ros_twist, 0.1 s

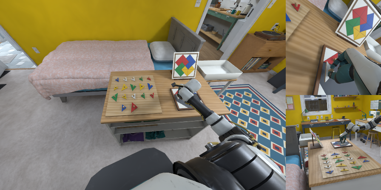R 448 -517 56, -1 0 -100, 82 -57 0, 0, tips 15 37 125, 16 60 126, 7 44 72, -10 40 64, -22 39 57. Base. Camera 99 -37 636, 59 -27 -76, -39 -92 2

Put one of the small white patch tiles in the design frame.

twist: {linear: {x: 0.006, y: 0.004, z: -0.004}, angular: {x: 0.00, y: 0.00, z: 0.00}}
gripper: {position: 0.000}
thumb: {thumb_x: 0.000, thumb_y: 0.000, thumb_z: 0.000}
index: {index_x: 0.000, index_y: 0.000, index_z: 0.000}
middle: {middle_x: 0.000, middle_y: 0.000, middle_z: 0.000}
ring: {ring_x: 0.000, ring_y: 0.000, ring_z: 0.000}
little: {little_x: 0.000, little_y: 0.000, little_z: 0.000}
cmd_vel: {linear: {x: 0.000, y: 0.000}, angular: {z: 0.00}}
